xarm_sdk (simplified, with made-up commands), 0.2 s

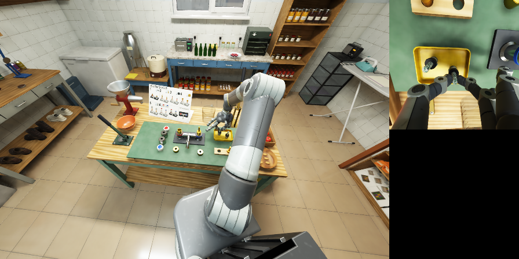R 587 -285 127, 3 7 -100, 42 90 7, 6, tips 0 -15 175, 30 105 172, 0 14 178, -30 99 175. Base. Head -19 49. Camera 13 131 897, 62 -21 -75, -33 -94 0
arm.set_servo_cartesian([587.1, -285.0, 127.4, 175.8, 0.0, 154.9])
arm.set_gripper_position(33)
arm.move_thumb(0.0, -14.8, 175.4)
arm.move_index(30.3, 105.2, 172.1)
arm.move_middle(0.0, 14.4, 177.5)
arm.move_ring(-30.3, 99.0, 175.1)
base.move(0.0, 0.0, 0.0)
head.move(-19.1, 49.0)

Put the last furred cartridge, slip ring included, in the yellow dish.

arm.set_servo_cartesian([587.2, -285.1, 126.3, 175.7, 0.0, 155.9])
arm.set_gripper_position(0)
arm.move_thumb(0.0, -11.8, 174.4)
arm.move_index(30.3, 106.2, 172.1)
arm.move_middle(0.0, 9.4, 175.5)
arm.move_ring(-30.3, 98.9, 175.2)
base.move(0.1, 0.0, 0.0)
head.move(-19.0, 49.1)
